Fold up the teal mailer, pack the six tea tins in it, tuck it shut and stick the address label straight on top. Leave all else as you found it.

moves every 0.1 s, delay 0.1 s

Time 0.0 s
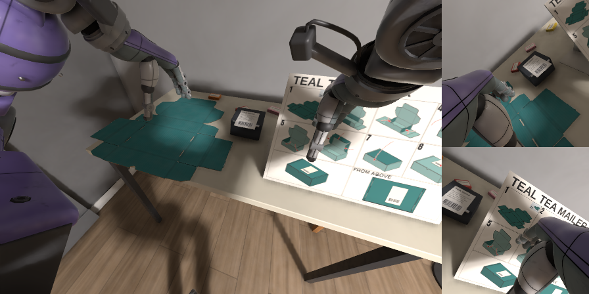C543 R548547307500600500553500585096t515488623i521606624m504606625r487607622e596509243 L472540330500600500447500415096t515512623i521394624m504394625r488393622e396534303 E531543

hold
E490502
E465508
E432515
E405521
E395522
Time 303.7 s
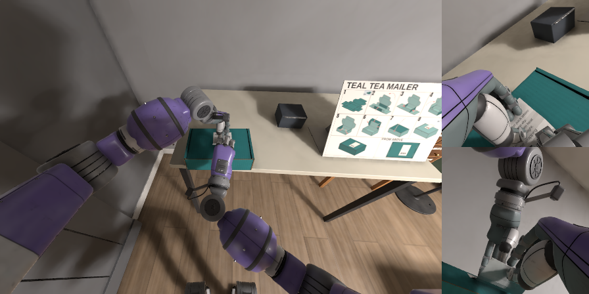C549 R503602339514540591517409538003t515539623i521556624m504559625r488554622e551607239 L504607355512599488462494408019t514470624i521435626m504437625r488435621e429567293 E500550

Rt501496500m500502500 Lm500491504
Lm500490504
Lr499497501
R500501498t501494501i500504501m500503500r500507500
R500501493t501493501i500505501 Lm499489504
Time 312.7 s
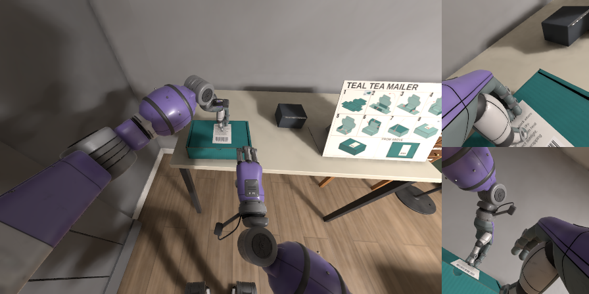C550 R516596317502550586501413550050t515514625i521579625m504579625r488580622e578601221 L504606370512598487461493408023t515471624i521434626m504433627r487431623e440562298 E500550

L478473488t500513500i500488499m500488498
L467475481t500513500i500489499m500494497
L459478477m500499498r500498499e455495486
L455479476m500501499
L455479476
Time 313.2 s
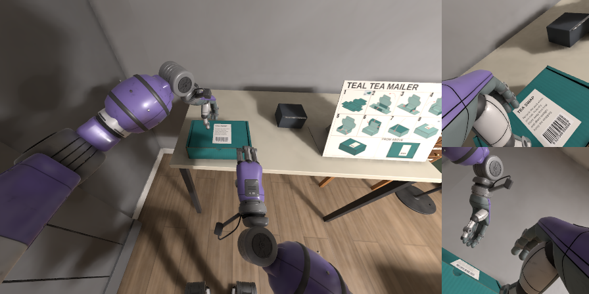C550 R516596317502550587501413550050t515514625i521579625m504579625r488580622e578601221 L492595364512598487461493408049t515485624i521421625m504420625r487420622e425560295 E500550

L455479475499501500500
L456480475
L456479476
L458480477
L474488485
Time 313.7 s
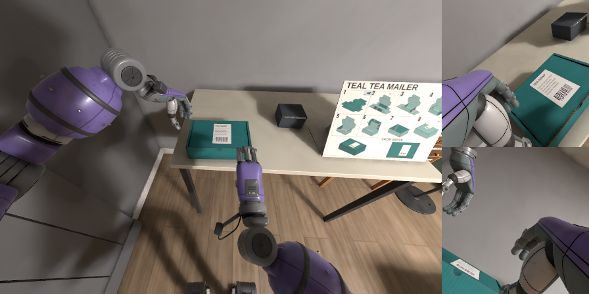C550 R516597317502550587501413550050t515514625i521579625m504579625r488580622e578601221 L467583350512598487461493408051t515486624i521420625m504420625r487420622e403556283 E500550

hold
hold
hold
L522507500t500497500i500503500m500503500r500503500
L545514501t500491500i500508500m500508500r500508500e524509519
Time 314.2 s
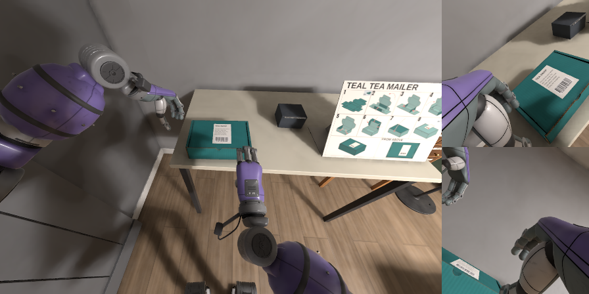C550 R516597317502550586501413550050t515514625i521579625m504579625r488580622e578601221 L462581348512598487461492408051t515486624i521420625m504420625r487420622e398555279 E500550

L559519501t500488500i500512500m500512500r500512500e532512523
L559518502t500488500i500512500m500512500r500512500e535512522
L558519501t500498500i500501500m500501500r500505500
L553519501t500494498i500503499m500501499r500504500
L545525501t500498500i500503500m500503500
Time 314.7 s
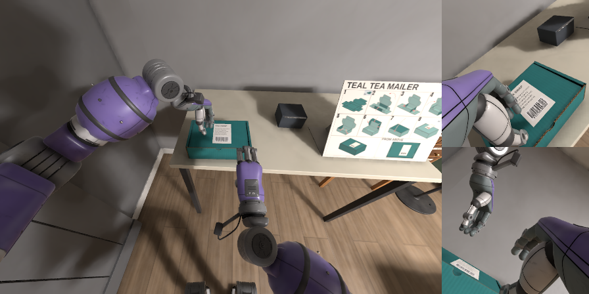C550 R516596317502550586501413550050t515514625i521579625m504579625r488580622e578601221 L492590348512598486460492409028t515474625i521432625m504432625r487433622e414560290 E500550

L534530502t500497499i500503500m500503500
L518531502t500494499i500504500m500503500
L506528502t500501500i500499500m500499500
L500525501t500497500i500502500m500501500
L499519501t500502501i500500501
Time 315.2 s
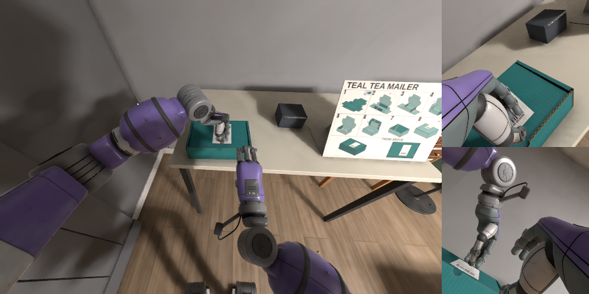C550 R516596317502550586501414550050t515514625i521579625m504579625r488580622e578601221 L503605349512598486460492409020t515469623i521435625m504434625r487435622e426567291 E500550

L500511500t500498500i500502500
Lt500493498i500505499m500502500
L499505499t500501501i500499500m500499502
Li500498500r500498501
hold
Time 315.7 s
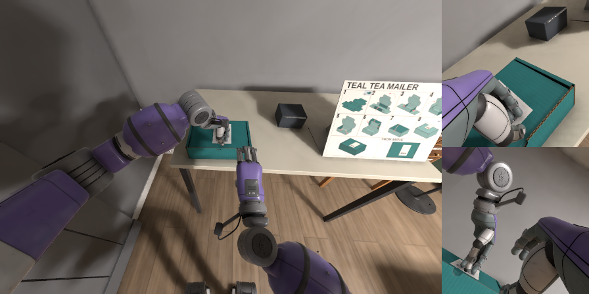C550 R516596317502550587501413550050t515514625i521579625m504579625r488580622e578601221 L504607349512598488460493408015t515467624i521438625m504437624r487437621e426569290 E500550

L499503500t500502500i500499500m499497502r500497501
L499497505
L500490511r500497501
L500491520m500496502e508488509
L500498523m501500500r500501500e510490509
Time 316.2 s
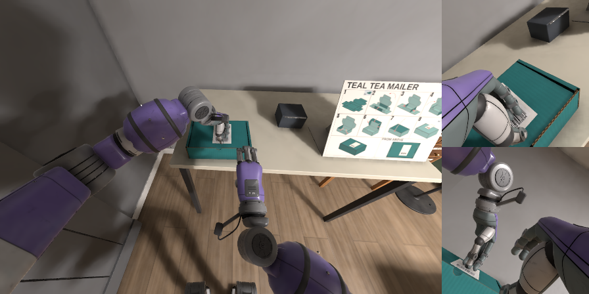C550 R516596317502550586501413550050t515514625i521579625m504579625r488580622e578601221 L504605352512598487460492409021t515470624i521435625m503435626r487434622e428568291 E500550

L500508517
L501513509m500502499
L500509504
hold
Lm500496501r500497501
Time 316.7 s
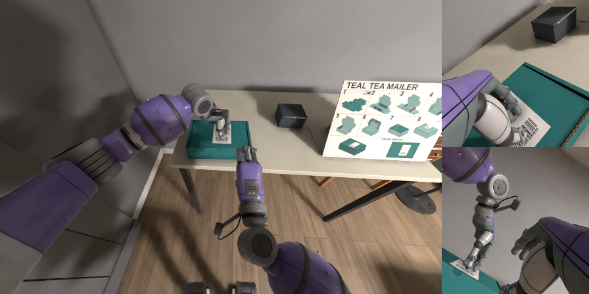C549 R516596317502550587501413550050t515514625i521579625m504579625r488580622e578602222 L504607359512598487460493409018t515470624i521435625m504439624r488438621e432566294 E500550

Lm500495502
Lr500496501
L498504499m499494503r499495502
L498495500m499494503
L497484499t500503500i500497500m499490503r499492502
L490475497t500509500i500492500m500486501r500489500
L479473492t500514500i500486500m500487499r500490499
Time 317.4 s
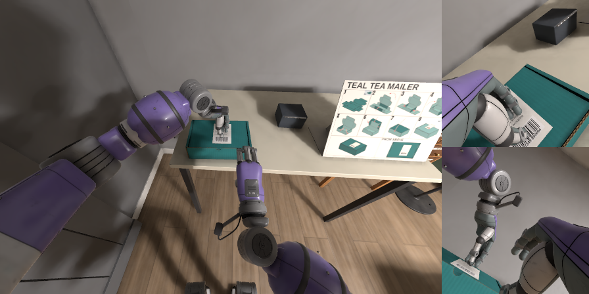C550 R516596317502550586501414550050t515514625i521579625m504579625r488580622e578601221 L503603358512598487460492409024t515472624i521434625m503431627r487431623e431565294 E500550

L467476488t500517500i500483500m500487499r501489499
L459477486t500513500m500492499r500490500
L455478484
L454478483r500496500e460487482
L453478483
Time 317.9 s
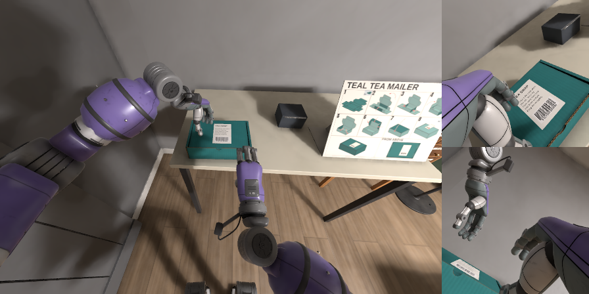C550 R516596317502550587501413550050t515514625i521579625m504579625r488580622e578601221 L484591352512598487461493408059t515490624i521416625m504416625r487416622e415561290 E500550

L454478484
L454478484
L457480485
L472487490
L489495496
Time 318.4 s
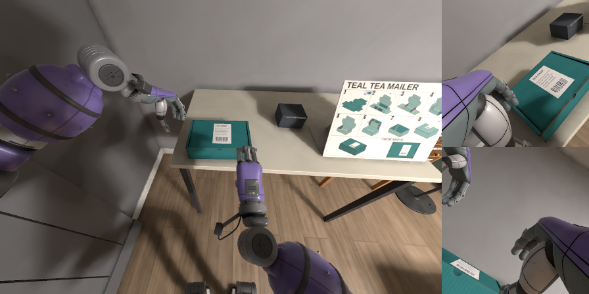C550 R516596317502550587501413550050t515514625i521579625m504579625r488580622e578601221 L463580345512598487460493408060t515491624i521416625m504416625r488415622e397554278 E500550

hold
hold
hold
hold
hold
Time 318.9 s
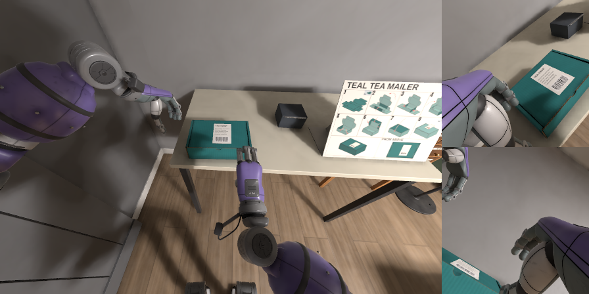C550 R516596317502550586501413550050t515514625i521579625m504579625r488580622e578601221 L460579344512598487460492409060t515491624i521416625m504416625r488415622e395553277 E500550

hold
hold
hold
hold
hold
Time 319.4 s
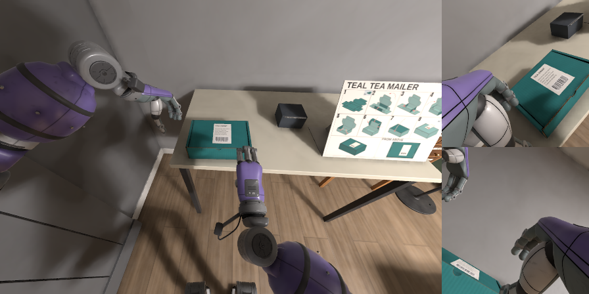C550 R516596317502550586501413550050t515514625i521579625m504579625r488580622e578601221 L460579344512598487460492409060t515491624i521416625m504416625r488415622e395553277 E500550

done
